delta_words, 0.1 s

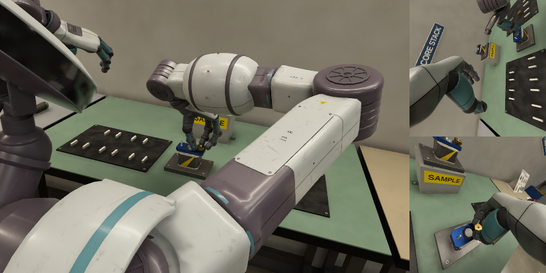R 27 455 872, 5 100 2, 90 -5 43, 18, tips 20 38 153, 35 72 153, 9 81 156. L -333 268 955, -9 82 56, -92 15 -36, 68, tips 22 -14 154, 30 -102 155, 6 -102 155. Base. Camera 1412, 4 44 90, 100 -9 0

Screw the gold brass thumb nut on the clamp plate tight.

R right 1 near 2 tipaway 0 open 2t499499500i499502500m500503500 L near 1 open 1t500500500i500500500m500499500 B500500500
